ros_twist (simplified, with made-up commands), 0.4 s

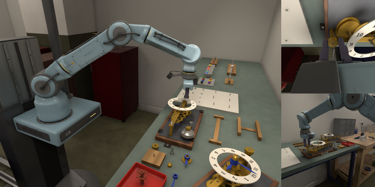R 643 302 92, 1 0 -100, 21 -98 0, 23. Base. Camera 781 -530 461, -39 83 -41, 91 42 0

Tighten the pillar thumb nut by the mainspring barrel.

twist: {linear: {x: 0.024, y: -0.006, z: 0.000}, angular: {x: 0.02, y: 0.00, z: -2.18}}
gripper: {position: 0.000}
cmd_vel: {linear: {x: 0.000, y: 0.000}, angular: {z: 0.000}}
